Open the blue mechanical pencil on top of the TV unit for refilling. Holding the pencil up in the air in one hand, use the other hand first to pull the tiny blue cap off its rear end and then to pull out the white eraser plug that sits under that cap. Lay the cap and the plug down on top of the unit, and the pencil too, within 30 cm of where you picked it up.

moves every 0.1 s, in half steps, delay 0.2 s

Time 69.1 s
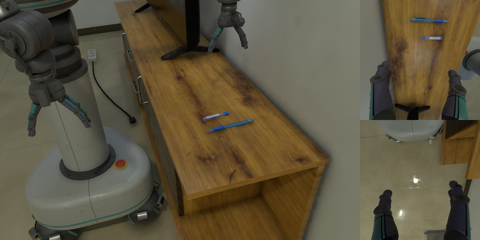C535 R440575360500600500596500526083t500450596i508549597m492549597e400495371 L528573440500600500404500473083t500550596i508451597m492451597e506481428

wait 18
L499500498500502500500
L497504493500512500500t500496500i500504500m500504500
L495512484500524500500t500493500i500507500m500507500
L490520472500538500500t500490497i500510497m500510497
L488526463500552500500t500489493i500511493m500511493
L486530460500558500500t500490492i500511491m500511491
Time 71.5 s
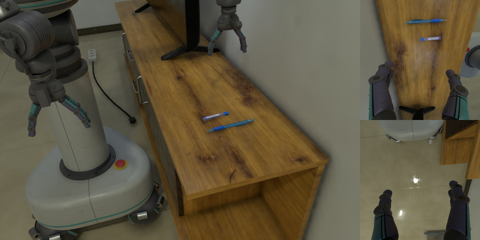C535 R440575360500600500596500526083t500450596i508549597m492549597e400495371 L527576436500600500400500490075t500544596i508458597m492458597e507482428

L487534459500560500500t500491491i500511490m500511490
L487536459500560500500t500491493i500510493m500510493
L486536457500560500500t500490495i500510496m500510496
L486538457500560500500t500491497i500510498m500510498
L487540459500560500500t500491499i500505499m500505499
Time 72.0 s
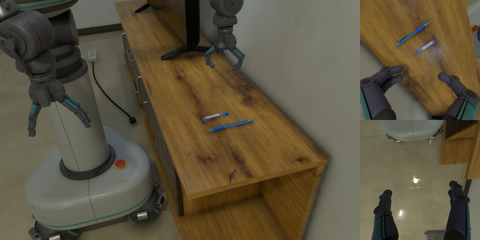C535 R440575360500600500596500526083t500450596i508549597m492549597e400495371 L524584426500600500408500539045t500530586i508473586m492473586e509487425

L486544460500560500500t500492500i500505500m500505500
L486544460498560501500t500497500i500504500m500504500
L487546459498558501500
L487544462499556498500t500499500
L488536469499544498500t500498500
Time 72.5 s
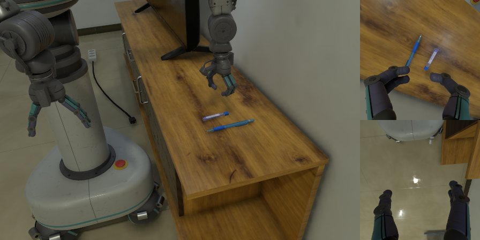C535 R440575360500600500596500526083t500450596i508549597m492549597e400495371 L520595415500600500442500582026t500519584i508482585m492482585e510497419

L492524478500530500500t500501500i500502500m500502500
L497512490500514500500t500495498i500506498m500506498
L499504498500504500500t500499500i500501500m500501500
Li500499500m500499500
hold
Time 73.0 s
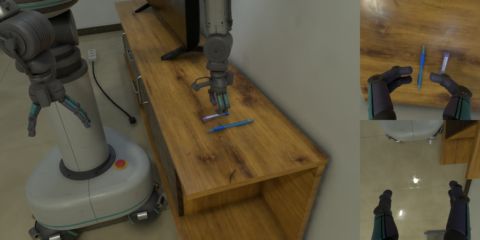C535 R440575360500600500596500526083t500450596i508549597m492549597e400495371 L518603409500600500469500595020t500517583i508486584m492486584e509505413

L500500500
L501514502
L504530505
L503550507
L503562507500502500500
L503556507
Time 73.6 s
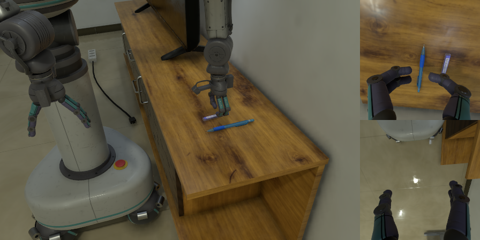C535 R440575360500600500596500526083t500450596i508549597m492549597e400495371 L519606410500600500468500595022t500517584i508484584m492484584e510508414

L502544506
L501534502
L500526500
L500514500
hold
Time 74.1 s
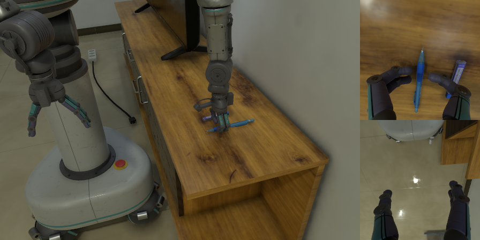C535 R440575360500600500596500526083t500450596i508549597m492549597e400495371 L520620411500600500469500595022t500517584i508484584m492484584e510523415

L500500500
Lt500498500i500501500m500501500
Lt500495500i500505500m500505500
hold
Lt500496500i500505500m500505500
Lt500497500i500505500m500505500
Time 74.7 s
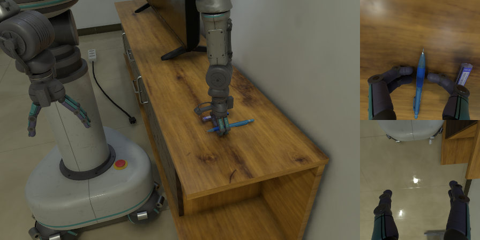C535 R440575360500600500596500526083t500450596i508549597m492549597e400495371 L520621411500600500469500595017t500515584i508486584m492486584e510524415

Li500505500m500505500
Lt500497500i500505500m500505500
Lt500497500i500505500m500505500
Lt500500499i500501499m500501499
Lt500496497i500503498m500503498
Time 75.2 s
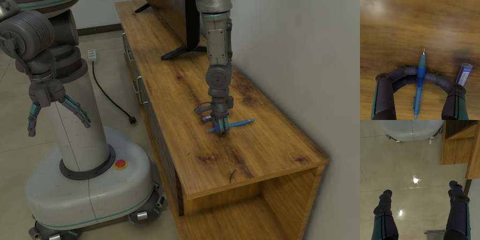C535 R440575360500600500596500526083t500450596i508549597m492549597e400495371 L520621411500600500469500595008t500511584i508492585m492492585e510524415

Lt500493494i500505496m500505496
Lt500491494i500506496m500506496
Lt500491495i500507496m500508496
Lt500492496
hold
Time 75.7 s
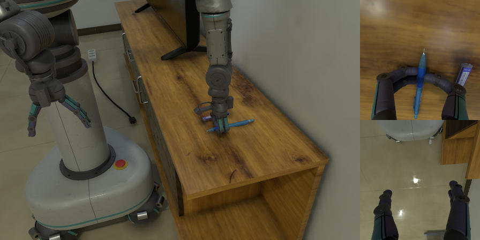C535 R440575360500600500596500526083t500450596i508549597m492549597e400495371 L520621411500600500469500595006t500510583i508493584m492493584e510524415

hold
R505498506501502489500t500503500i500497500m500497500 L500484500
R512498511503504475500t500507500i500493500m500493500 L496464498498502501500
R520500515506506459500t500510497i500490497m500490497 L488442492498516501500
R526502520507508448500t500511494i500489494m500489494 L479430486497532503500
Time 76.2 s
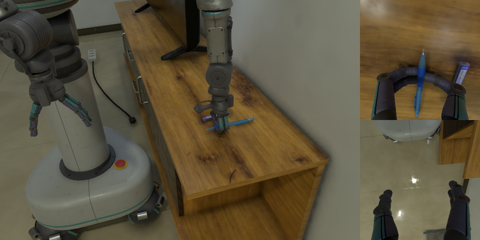C535 R441575361509600501596492525082t500453596i508546597m492546597e399494370 L519618411500600500470500595005t500510583i508493584m492493584e510520415

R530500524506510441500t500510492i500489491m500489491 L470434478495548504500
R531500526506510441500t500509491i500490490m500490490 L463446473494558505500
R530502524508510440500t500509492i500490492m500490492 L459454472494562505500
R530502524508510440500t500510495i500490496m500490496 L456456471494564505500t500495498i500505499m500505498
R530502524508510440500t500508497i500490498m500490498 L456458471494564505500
